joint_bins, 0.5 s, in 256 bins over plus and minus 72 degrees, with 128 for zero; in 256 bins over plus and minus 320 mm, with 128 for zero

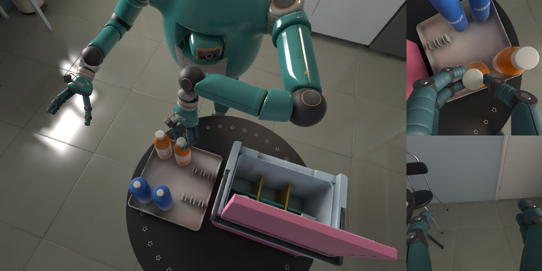R joints -5 34 12 130 20 -40 110, 466 -387 870, 94 -1 -35, -1 -100 -1, 126, tips 0 -75 146, 12 74 147, -12 74 147. L joints 98 45 -77 122 -116 86 -18, 441 35 898, 37 -4 -93, -43 -89 -14, 22, tips 0 20 145, 12 -19 147, -12 -19 146. Torso joints 445. Base. Camera 754 188 1619, -44 -11 -89, -31 95 3

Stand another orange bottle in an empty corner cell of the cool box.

128 128 128 128 128 128 128 255 128 128 128 128 128 128 128 128 128 140 133 140 128 149 137 124 15 128 127 128 128 129 128 128 129 128 128 128 128 128
